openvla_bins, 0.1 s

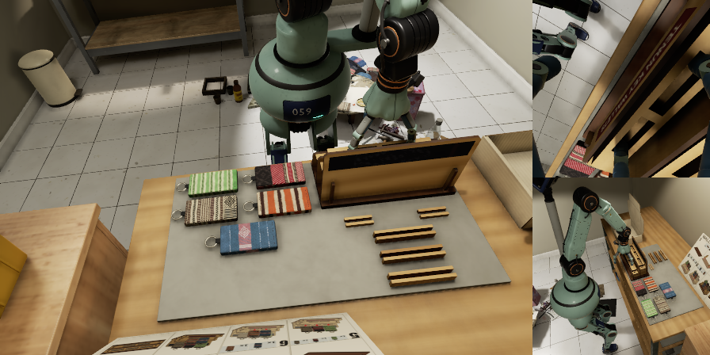R 257 -98 742, 7 57 82, 9 81 -58, 131, tips 0 -70 146, 65 38 147, -65 38 147. Base. Camera 612, -8 -64 -76

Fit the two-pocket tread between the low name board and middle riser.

128 128 129 128 128 128 255 128 128 128 128 128 128 128 128 128 128 128 128
